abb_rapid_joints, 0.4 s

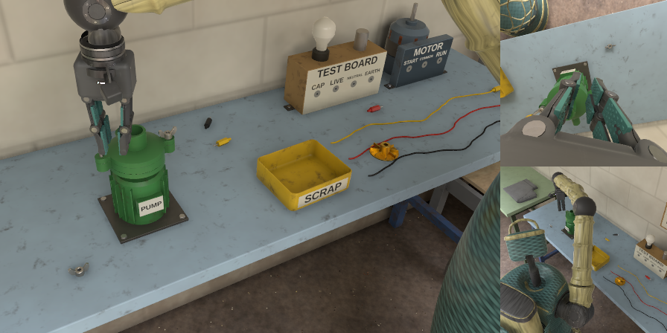R joints 141 -13 48 70 -21 -75 101, 711 288 1011, 1 1 -100, 76 65 1, 20. Torso joints 415. Camera 108 717 1519, 47 -63 -62, -78 -63 5
MoveAbsJ [140.8,-13.4,47.8,69.6,-21.2,-74.5,100.9], vmax, fine, tool0;
g_MoveTo 20.0;
Set_torso [414.6];

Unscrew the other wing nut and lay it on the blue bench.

MoveAbsJ [147.3,-11.4,38.0,77.4,-12.4,-70.4,130.4], vmax, fine, tool0;
